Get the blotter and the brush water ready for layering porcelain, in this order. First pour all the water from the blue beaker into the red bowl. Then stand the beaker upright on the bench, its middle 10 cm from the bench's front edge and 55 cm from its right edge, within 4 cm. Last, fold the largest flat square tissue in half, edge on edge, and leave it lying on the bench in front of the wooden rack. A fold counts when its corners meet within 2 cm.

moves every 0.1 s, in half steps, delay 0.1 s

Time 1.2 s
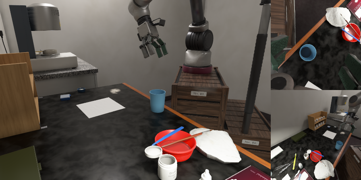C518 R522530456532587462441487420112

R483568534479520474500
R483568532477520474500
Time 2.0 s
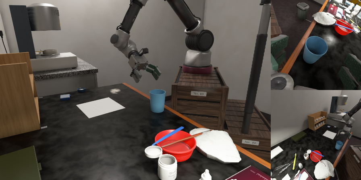C518 R514558468545554429418494443112

R485554527481516479500
R490540519487512483500
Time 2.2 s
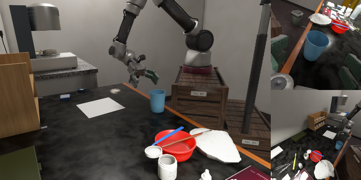C518 R512565472544544422414497450112

R496522512492508490500
R500508506
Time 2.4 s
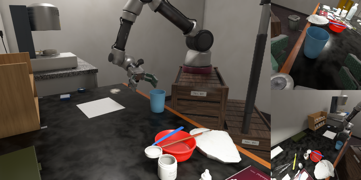C518 R511569473543538418412500453112

hold
hold
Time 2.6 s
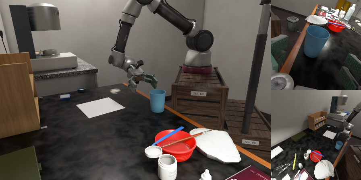C518 R511570474543537418411500454112

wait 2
R502496499
R502494499
hold
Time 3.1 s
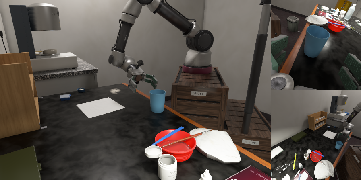C518 R511570474543537418411500454112

hold
hold
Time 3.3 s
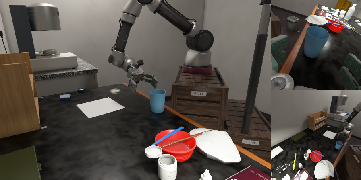C518 R511569474543537418411500454112

R508502488
R516508475500500500497
R528516455
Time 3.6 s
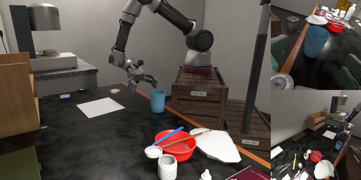C518 R511570473543537418411500454112

R533522442
R539526434
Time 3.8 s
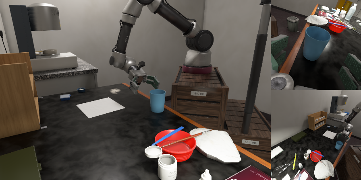C518 R514571469543537418411500454112

R539526434501500502490
R533522442
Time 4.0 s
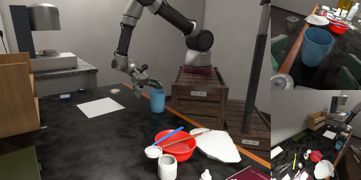C518 R517574462543537418411500454110

R527518453500500500496
R521514466
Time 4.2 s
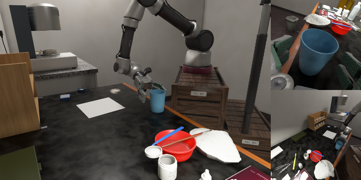C518 R521577456543538418412500453102

R516510475
R509504486
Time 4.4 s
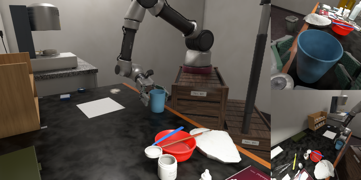C518 R523579452543537418412500453098

hold
hold
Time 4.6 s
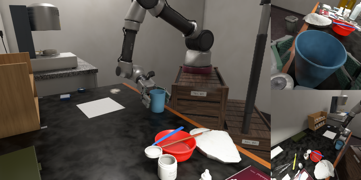C518 R524580450543537418412500453098

R503496501500502500466
hold
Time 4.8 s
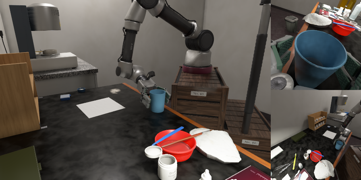C518 R524580450543537418412500453098

R501496502500500500500
hold
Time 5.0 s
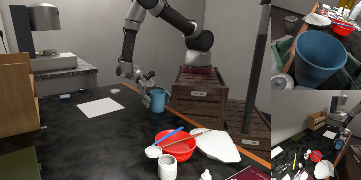C518 R524580450543537418411500454098

hold
hold
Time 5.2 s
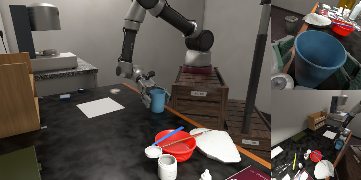C518 R524580450543537418411500454086

hold
hold
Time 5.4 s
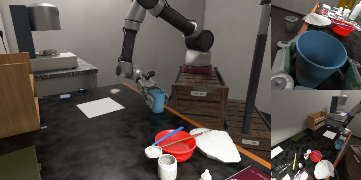C518 R524579450543537418411500454069

R503498501500500500494
hold
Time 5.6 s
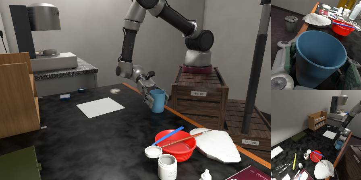C518 R524579450543537418411500454069

hold
hold
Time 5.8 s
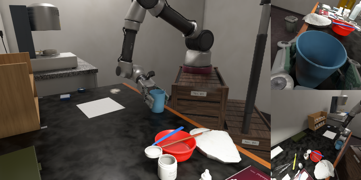C518 R524579450543537418411500454069

hold
hold
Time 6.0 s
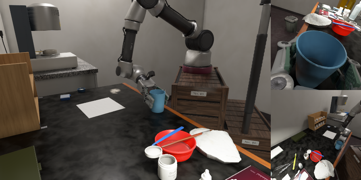C518 R524579450543537418411500454069

R502482499
R502464499
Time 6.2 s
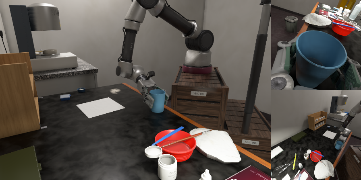C518 R524579450543537418411500454069

R502438493499500503500
R500422483498498505500
